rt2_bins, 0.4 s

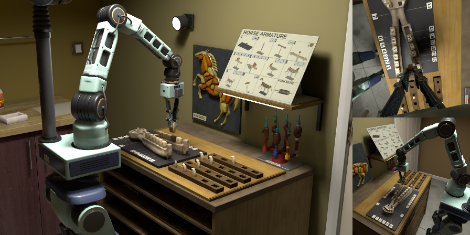R 475 83 174, 0 -1 -100, 99 12 0, 16. Base. Camera -711 -1538 767, 57 77 -27, 80 -60 1

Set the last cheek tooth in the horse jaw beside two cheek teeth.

0 130 201 124 128 128 132 255 128 128 128
